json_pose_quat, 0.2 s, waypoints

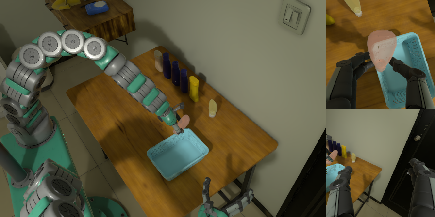R 584 -492 292, 86 50 -7, 50 -82 28, 126, tips 0 -75 146, 12 74 147, -12 74 147. L 632 -87 136, 41 -6 -91, -22 -98 -3, 31, tips 0 25 145, 12 -24 146, -12 -20 146. Camera 255 -806 1194, 26 61 -75, 88 -47 -7
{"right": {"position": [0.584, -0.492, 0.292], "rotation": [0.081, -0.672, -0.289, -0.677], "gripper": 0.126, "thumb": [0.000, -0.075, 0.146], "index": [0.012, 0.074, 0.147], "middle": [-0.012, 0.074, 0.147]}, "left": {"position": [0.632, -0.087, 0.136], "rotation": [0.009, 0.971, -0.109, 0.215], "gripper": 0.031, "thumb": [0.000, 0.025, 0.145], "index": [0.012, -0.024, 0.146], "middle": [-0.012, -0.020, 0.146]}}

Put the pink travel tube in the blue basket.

{"right": {"position": [0.584, -0.493, 0.292], "rotation": [0.080, -0.672, -0.289, -0.677]}, "left": {"position": [0.600, -0.116, 0.129], "rotation": [0.016, 0.977, -0.143, 0.159], "gripper": 0.017, "thumb": [0.000, 0.018, 0.143], "index": [0.012, -0.020, 0.145], "middle": [-0.012, -0.016, 0.145]}}
